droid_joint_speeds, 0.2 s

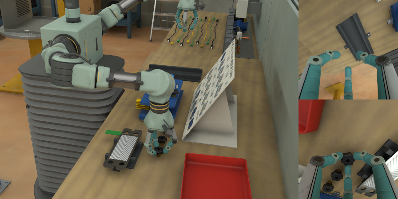R joints 114 60 -121 80 -107 99 -15, 511 -474 27, 1 0 -100, -100 -1 -1, 29, tips 0 -23 147, 19 11 146, -20 11 146. L joints 127 41 -103 86 -110 130 -93, 491 265 238, 0 0 -100, 0 -100 0, 44, tips 0 30 147, 26 -15 146, -26 -15 146. Torso joints 248. Base. Camera 684 -1395 692, -19 87 -46, 97 22 1

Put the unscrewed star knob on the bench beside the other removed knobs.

[0.00, 0.00, 0.00, -0.01, 0.00, 0.00, 0.00, 0.90, 0.000, -0.055, 0.025, 0.056, 0.031, 0.032, -0.050, 0.038, 0.032, 0.00, 0.00, 0.00, -0.01, 0.00, 0.00, 0.00, 0.69, 0.000, 0.000, 0.000, 0.000, 0.000, 0.000, 0.000, 0.000, 0.000, 0.000, 0.000, 0.000, 0.00]
